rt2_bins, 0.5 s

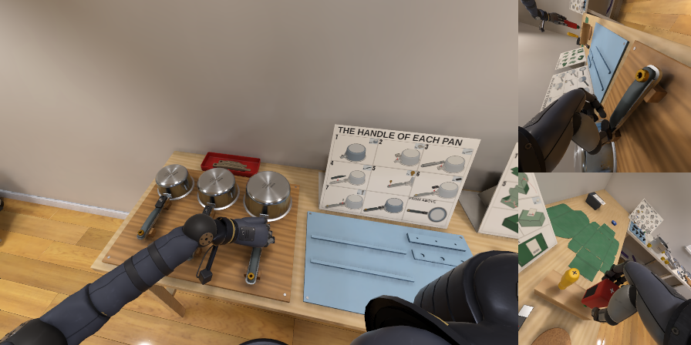R -130 -916 989, 0 0 -100, -55 -83 0, 56, tips 15 12 124, 21 82 125, 4 85 125, -12 84 122, -27 82 111. L 415 -156 841, 44 -36 -82, 56 83 -6, 0, tips 18 -37 107, 19 -56 108, 6 -43 74, -10 -40 66, -21 -39 60. Base. Head -23 46. Camera 125 -32 1434, 64 -27 -72, -39 -92 0

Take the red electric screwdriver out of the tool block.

0 128 128 101 128 128 128 99 127 118 129 128 134 128 128 130 129 128 128 128 128 128 129 128 128 128 128 128 128 255 128 128 128 128 128 128 128 128 128 128 128 128 128 128 128 128 128 128 128 128
